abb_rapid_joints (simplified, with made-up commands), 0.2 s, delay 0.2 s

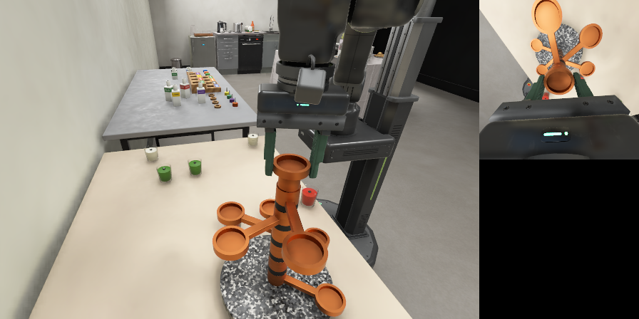R joints -57 57 30 0 93 162, 492 550 302, 0 0 -100, 96 -26 0, 55. Torso joints 458. Camera 627 842 502, -16 -84 -51, -98 18 0
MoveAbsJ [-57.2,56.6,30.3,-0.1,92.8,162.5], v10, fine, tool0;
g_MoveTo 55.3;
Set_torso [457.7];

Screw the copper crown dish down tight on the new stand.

MoveAbsJ [-57.2,56.7,30.0,-0.1,93.1,168.8], v10, fine, tool0;
g_MoveTo 70.3;
